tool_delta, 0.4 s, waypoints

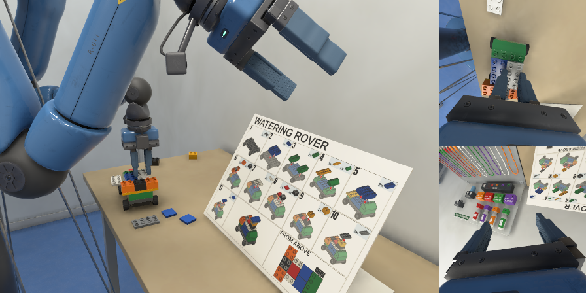R 106 39 399, 81 58 -3, -27 44 86, 94. L -211 360 838, 1 100 -1, 92 -1 40, 25. Base. Camera 449, 1 32 95, 100 -3 0

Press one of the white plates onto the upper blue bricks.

R499501501500500500500 L501501505500500500475 B500500500
